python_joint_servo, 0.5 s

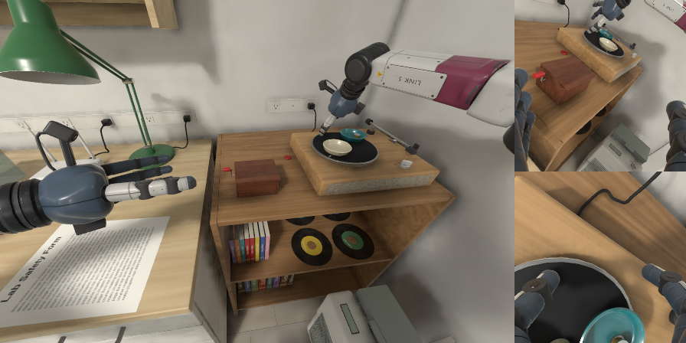R joints 143 36 74 58 88 65 -106, 910 -352 114, 52 -9 -85, 53 -75 40, 80, tips 0 -50 145, 23 103 129, 0 48 147, -23 102 129. L joints 165 73 49 138 -25 -1 52, 595 103 177, 47 -86 -19, -78 -50 38, 126, tips 0 76 145, 23 -74 147, 0 -74 147, -23 -74 147. Torso joints 21. Camera 341 -11 371, 78 -10 -61, -13 -99 0
right.servo_j([2.503, 0.622, 1.283, 1.017, 1.538, 1.138, -1.842])
right.gripper.move(0.080)
right.move_thumb(0.000, -0.050, 0.145)
right.move_index(0.023, 0.103, 0.129)
right.move_middle(0.000, 0.048, 0.147)
right.move_ring(-0.023, 0.102, 0.129)
left.servo_j([2.884, 1.267, 0.849, 2.408, -0.435, -0.015, 0.910])
left.gripper.move(0.126)
left.move_thumb(0.000, 0.076, 0.145)
left.move_index(0.023, -0.074, 0.147)
left.move_middle(0.000, -0.074, 0.147)
left.move_ring(-0.023, -0.074, 0.147)
torso.move(0.021)

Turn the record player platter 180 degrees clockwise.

right.servo_j([2.465, 0.617, 1.302, 0.845, 1.574, 1.107, -2.008])
right.gripper.move(0.084)
right.move_thumb(0.000, -0.053, 0.145)
right.move_middle(0.000, 0.048, 0.146)
left.servo_j([2.884, 1.266, 0.852, 2.406, -0.434, -0.017, 0.910])
